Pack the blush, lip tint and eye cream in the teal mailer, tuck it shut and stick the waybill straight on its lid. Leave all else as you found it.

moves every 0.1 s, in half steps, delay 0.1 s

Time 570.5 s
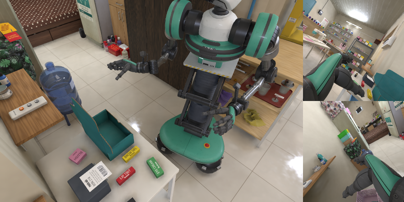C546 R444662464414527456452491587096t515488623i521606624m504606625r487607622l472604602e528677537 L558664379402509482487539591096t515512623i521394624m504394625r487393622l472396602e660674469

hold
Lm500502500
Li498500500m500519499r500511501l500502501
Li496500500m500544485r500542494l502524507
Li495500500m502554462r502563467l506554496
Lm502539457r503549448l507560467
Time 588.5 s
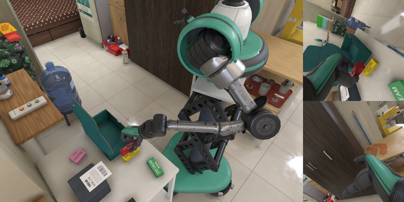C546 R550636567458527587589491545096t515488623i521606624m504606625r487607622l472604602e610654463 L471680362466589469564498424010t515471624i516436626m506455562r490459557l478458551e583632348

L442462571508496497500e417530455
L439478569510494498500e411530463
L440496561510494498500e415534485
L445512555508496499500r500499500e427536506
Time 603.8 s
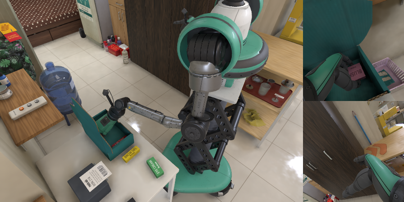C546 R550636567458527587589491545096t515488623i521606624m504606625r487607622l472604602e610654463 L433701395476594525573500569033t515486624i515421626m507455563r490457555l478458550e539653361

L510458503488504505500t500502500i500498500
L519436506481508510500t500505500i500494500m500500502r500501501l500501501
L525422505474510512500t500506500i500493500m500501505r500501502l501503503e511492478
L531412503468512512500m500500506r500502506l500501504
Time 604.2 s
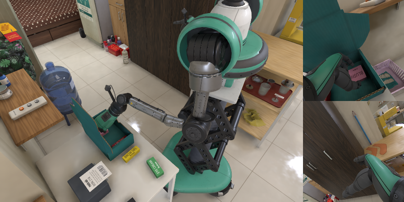C546 R550636567458527587589491545096t515488623i521606624m504606625r487607622l472604602e610654463 L436691395472595516575511565039t515490624i515417626m507455564r490458556l478459551e542653359

L538410498467512511500m500500506r500501504l500501503
L545420494465510510500m500500505r500501506l501501505
L549432489465508507500m500501504r500501505l501501504
L550450482468506504500l501500504e516486466
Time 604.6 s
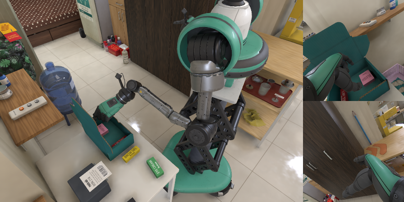C546 R550636567458527587589491545096t515488623i521606624m504606625r487607622l472604602e610654463 L442675394466594498578530555044t515493624i515413626m507456571r490459562l478461556e544651355

L551466475470504501500r500500502e517484465
L557484467471500497500m500500501e524482465
L562498461471498494500
L570514449471496488500
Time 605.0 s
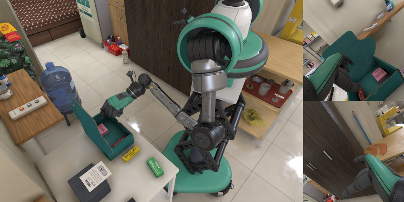C546 R550636567458527587589491545096t515488623i521606624m504606625r487607622l472604602e610654463 L455667387465591476579542544044t515493624i515413626m507456574r490460566l479461560e550646346

L576526442470492482500
L579534436472490481500e546466465
L576538433476490479500e543462465
L571542432480490477500e543462471
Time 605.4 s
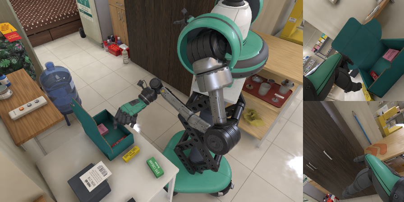C546 R550636567458527587589491545096t515488623i521606624m504606625r487607622l472604602e610654463 L470672376475588458582542540044t515493624i515413626m507456574r490460566l479461560e558641340

L571544432484488476500e544464477
L570548434491488474500e542462481
L566552435495486472500e539466486
L558558439499486473500e532472490
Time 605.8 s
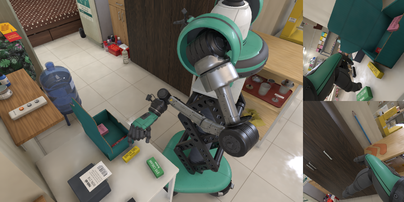C546 R550636567458527587589491545096t515488623i521606624m504606625r487607622l472604602e610654463 L488682359497585447585530543044t515493624i515413626m507456574r490460566l479461560e569631334

L548562447505486475500e525478495
L534554460510488479500
L521542473510492485500
L510524485505496491500
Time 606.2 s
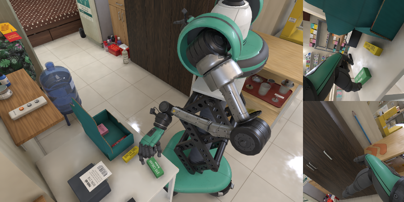C546 R550636567458527587589491545096t515488623i521606624m504606625r487607622l472604602e610653463 L497693350514586450585515551044t515493624i515413626m507456574r490460566l479461560e573628333

hold
L499500502
hold
hold
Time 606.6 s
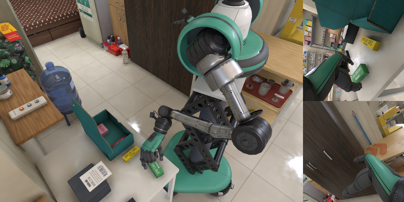C546 R550636567458527587589491545096t515488623i521606624m504606625r487607622l472604602e610653463 L499696348518586453584511552044t515493624i515413626m507456574r490460566l479461560e574628334

hold
L500502500
L500506497t500495500i500504500m500500499r500500499l500500499
L501508496t500499500i500500499m499500500r500500501l500501500
L501510496t500498500i500501500r500501500l500501500
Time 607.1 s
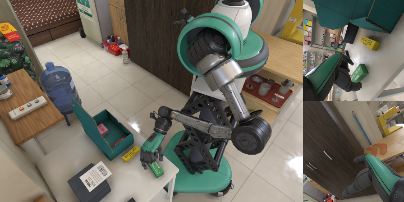C546 R550636567458527587589491545096t515488623i521606624m504606625r487607622l472604602e610653463 L499698348518586453584511552040t515491624i515415625m506456574r490460566l479461559e574628334

L503510497t500501500r500500501l500500501
L503510497
L501510496m501500500
L500510497
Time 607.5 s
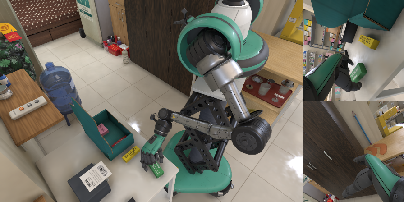C546 R550636567458527587589491545096t515488623i521606624m504606625r487607622l472604602e610653463 L499700347518586452584511552041t515492625i515415626m506456574r490460567l478461560e574628334

L500508497
L501510498r500500499
L501510498
L500498500
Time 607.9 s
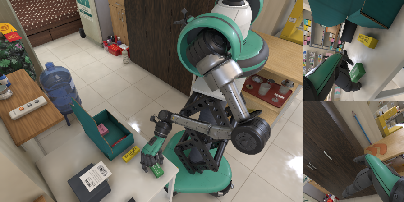C546 R550636567458527587589491545096t515488623i521606624m504606625r487607622l472604602e610653463 L499701347518586453585511552041t513492624i515415626m507456574r490460566l478461560e573628334

L501498498
hold
L501500498
hold
hold
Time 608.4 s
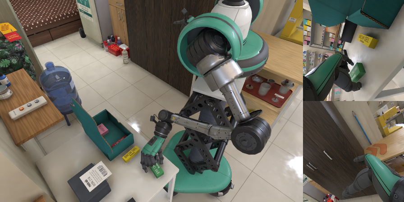C546 R550636567458527587589491545096t515488623i521606624m504606625r487607622l472604602e610653463 L499701346518586453584511552041t515492624i515415626m507456574r490460566l478461560e574628334

L500498500
L500496500
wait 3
Lt500496500i500503500
hold
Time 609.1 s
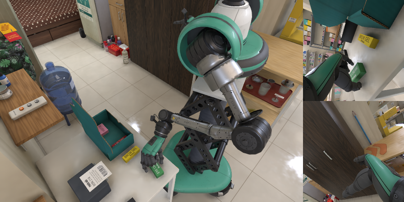C546 R550636567458527587589491545096t515488623i521606624m504606625r487607622l472604602e610653463 L499701346518586453584511552040t515491624i515416626m507456574r490460566l478461560e574628334

Lt500496500i500504500
Lt500496500i500504500
Li500505500
Lt500497500i500505500
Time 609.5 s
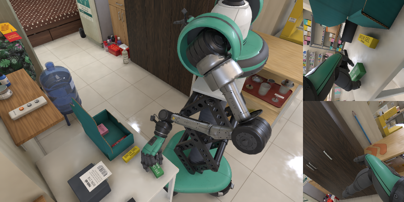C546 R550636567458527587589491545096t515488623i521606624m504606625r487607622l472604602e610653463 L499701346518586453584511552032t515486624i515421626m507456574r490460566l478461560e574628334

Lt500496500i500506500
Lt500496500i500506500
Lt500496500i500507500
Lt500496500i500507500
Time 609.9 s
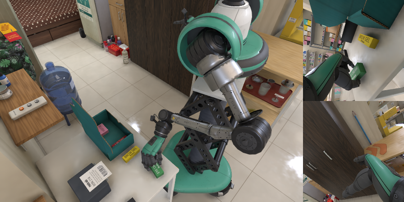C546 R550636567458527587589491545096t515488623i521606624m504606625r487607622l472604602e610653463 L499701346518586453584511552025t515482624i515428626m507456574r490460566l478461560e574628334

Lt500496500i500507500
Lt500495500
Lt501496499i501505498l500500499
Lt501492498i502509497m500500497r500500497l501500497
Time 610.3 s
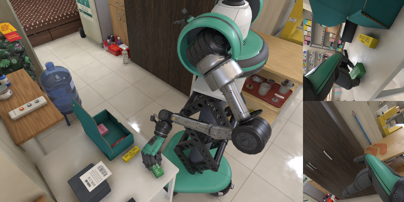C546 R550636567458527587589491545096t515488623i521606624m504606625r487607622l472604602e610653463 L499701346518586453584511552021t515480625i515432626m507456574r490460566l478461560e574628334

Lt501491498i502510497
Li501509498m500500497r500500497l501499497
Lm500500497r500500497l501499497
Lm500500497r500500497
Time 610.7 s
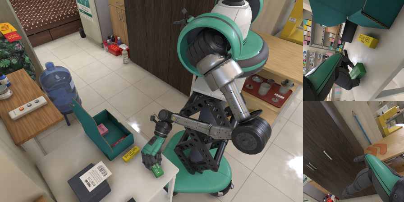C546 R550636567458527587589491545096t515488623i521606624m504606625r487607622l472604602e610653463 L499701346518586453584511552020t515480624i515434625m507456570r490460562l479460556e574628334

Lm500500497r500500497l500500498
L497492503498502499500
L493478508497508497500m500500497r500499497l500500498
L483462514493516496500
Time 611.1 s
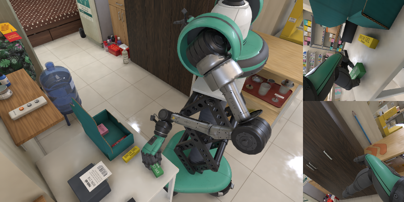C546 R550636567458527587589491545096t515488623i521606624m504606625r487607622l472604602e610653463 L499699347518585451586511550020t515480624i515434625m507456567r490460559l479460553e573628333

L471450522490524494500t500491499m500500497l500499498
L457442532490530494500
L445438537490532494500m500499498r499499499e449504477
L436440540488534495500
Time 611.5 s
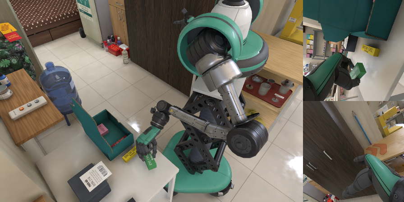C546 R550636567458527587589491545096t515488623i521606624m504606625r487607622l472604602e610653463 L492689352512582443593510534020t515480624i515434625m507456564r490459557l479459552e569627331

L431444544491536495500r500499499l500499499
L433450545495536496500
L436454548497536497500
L441460547498536499500e444500486
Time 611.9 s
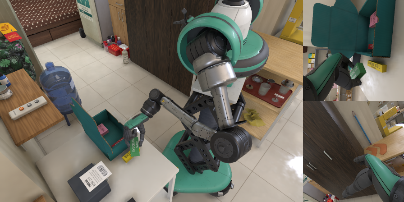C546 R550636567458527587589491545096t515488623i521606624m504606625r487607622l472604602e610653463 L475676362497578437600508505020t515480624i515434625m507455563r490458556l478458551e554630327

L447468547500538497500e446494483
L450478546503538497500e455490485
L454486545504536498500e461488487
L458496543504536498500
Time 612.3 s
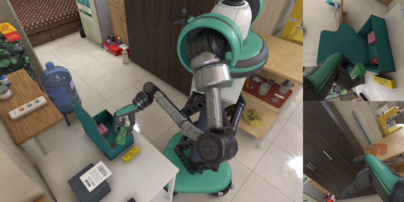C546 R550636567458527587589491545096t515488623i521606624m504606625r487607622l472604602e610653463 L464671372482578441597506478020t515480624i515434625m507455563r490458556l478458551e543628324

L462508538505536497500
L464516535507536498500
L466526534508536499500
L468538528510536498500
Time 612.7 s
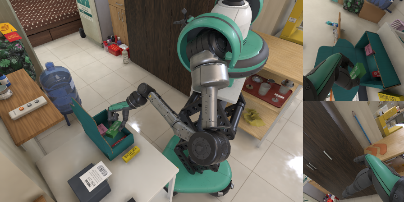C546 R550636567458527587589491545096t515488623i521606624m504606625r487607622l472604602e610653463 L455675380468581450588506453020t515480624i515434625m507455563r490458556l478458551e538625321

L471548522510534498500
L470558514510530498500
L469566505510528498500e478486495
L473566498510522498500e481492497
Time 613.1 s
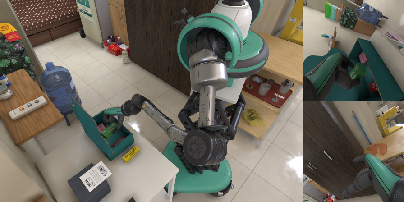C546 R550636567458527587589491545096t515488623i521606624m504606625r487607622l472604602e610653463 L448686384460584464576508435020t515480624i515434625m507455563r490458556l478458551e533622320

L478558492507516498500e489500501
L485546490506510500500e495504503
L489532491504506501500e497504503
L492524493503504500500e497504503
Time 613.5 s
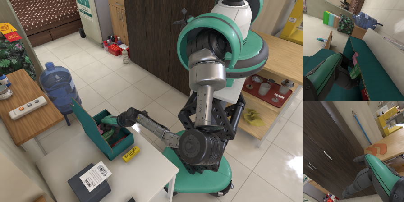C546 R550636567458527587589491545096t515488623i521606624m504606625r487607622l472604602e610653463 L444697383458586471570510429020t515480624i515434625m507455563r490458556l478458551e531622320

L494520495e499506504
L495512496501502498500
hold
hold
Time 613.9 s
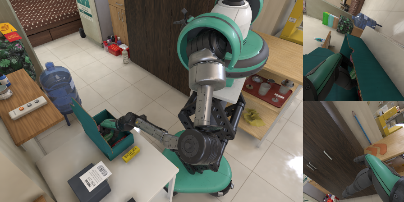C546 R550636567458527587589491545096t515488623i521606624m504606625r487607622l472604602e610653463 L444700382458586472569510428020t515480624i515434625m507455563r490458556l478458551e531623321

hold
Lt501493499i501506499r500499500
Lt500498500i500502500
L500498500t500501500i500499500r500501500
L500494503502500501500t500501500r500501500
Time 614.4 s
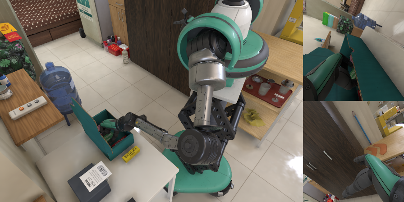C546 R550636567458527587589491545096t515488623i521606624m504606625r487607622l472604602e610653463 L444700382458586472569510428021t515480625i515433626m507455563r490457556l478458551e531623321

L503478508503500505500t500502500i500498500
L505460515504500511500t500502500i500498500
L509444529508502515500t500505500i500493500m500500502r500500501l500501501
L511434546513502519500t500506500i500490500m500501506r500502503
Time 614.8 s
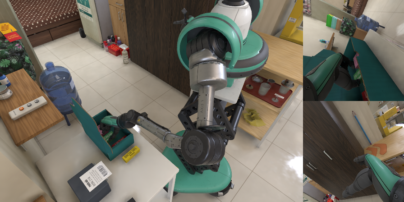C546 R550636567458527587589491545096t515488623i521606624m504606625r487607622l472604602e610653463 L444692385452584476567518428027t515484625i515429626m507455563r491458556l478459551e535623320

L509432563518500518500t500503500r500501506l500501504
L507434575521500515500t500500499m499500506r500501504
L508440583522502514500t500499500m499500505r500500503l501501506
L508446586524502512500m500500504r500500502l501501504e511542536
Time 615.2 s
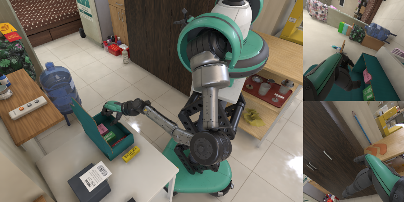C546 R550636567458527587589491545096t515488623i521606624m504606625r487607622l472604602e610653463 L446678401442580488564536432033t515486624i515421626m506456571r491460562l478460556e541630326

L508448589526500509500m500500503l501501503
L510450590526500506500r499500502l500500502
L511456591526502504500r499500502
L513458593526502504500r500500502l500500501
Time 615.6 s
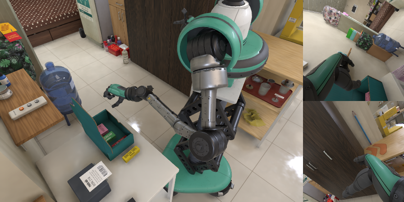C546 R550636567458527587589491545096t515488623i521606624m504606625r487607622l472604602e610653463 L447667421438578502562551440033t515486625i515421626m506456574r490460564l479461559e542640336

L513460595526502501500r500500502
L513462595527502499500e492538564
L514464594527502497500e490534567
L514466594526502494500
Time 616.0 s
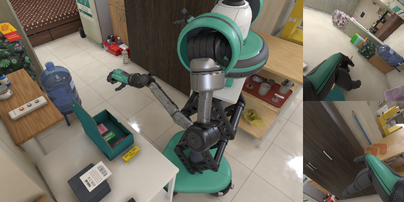C546 R550636567458527587589491545096t515488623i521606624m504606625r487607622l472604602e610653463 L450660439438576516561561449033t515486625i515421626m506456574r490460566l479461560e542647347

L514468591523502491500
L514470583522502490500
L511476567518502492500
L508484549514502493500e484508534
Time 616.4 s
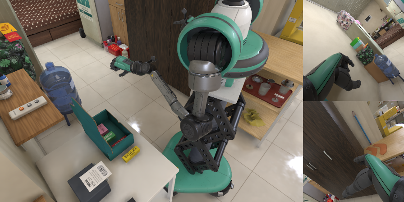C546 R550636567458527587589491545096t515488623i521606624m504606625r487607622l472604602e610653463 L453652459443576530565564460033t515486625i515421626m506456574r490460566l479461560e540654365

L505490525e482502511
L502496507
hold
hold
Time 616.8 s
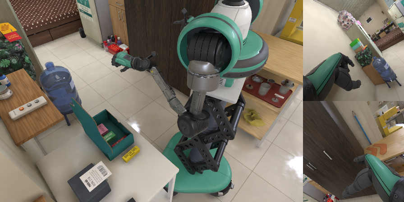C546 R550636567458527587589491545096t515488623i521606624m504606625r487607622l472604602e610653463 L454651463444576533566565461033t515486625i515421626m506456574r490460566l479461560e538654367

hold
B500499504
B501497511
B503495520
B504493528
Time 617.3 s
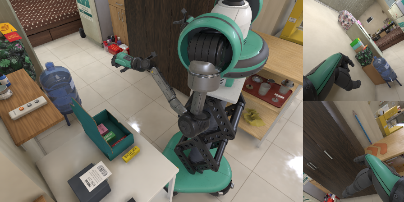C546 R548636567457527586588491547096t515488623i521606624m504606625r487607622l472604602e609653466 L453651461444576532566565463033t515486625i515421626m506456574r490460566l479461560e540654367

B505490535
B505488542
B506487550
B507486557
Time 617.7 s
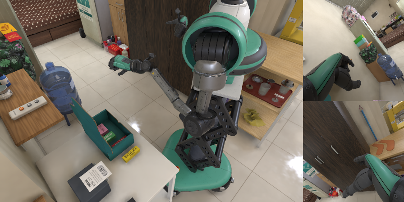C546 R532636568447527581582491557096t515488623i521606624m504606625r487607622l472604602e604653475 L450651453441576526570565470033t515486625i515421626m506456574r490460566l479461560e548654368

B509484562
B510482567
B510481572
B510480577
